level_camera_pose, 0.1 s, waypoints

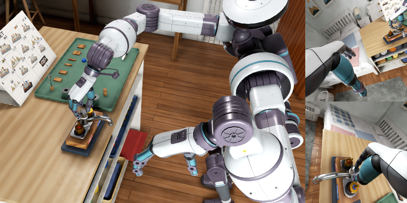R -229 949 930, 0 100 0, -74 0 -68, 12, tips 20 36 153, 24 81 154, 9 56 88. L 83 698 488, -1 100 0, 100 1 -6, 119, tips 21 14 152, 30 -130 154, 6 -130 154. Camera 1927, 4 68 73, 100 -6 0
R443737483500600500426500432012t500500500i500500500m500500500 L521675372499600500600501494119t500500500i500500500m500500500

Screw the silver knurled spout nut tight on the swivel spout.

R443737483500600500427500432018t499496500i502504500m500500499 L521675372500600500600500494119
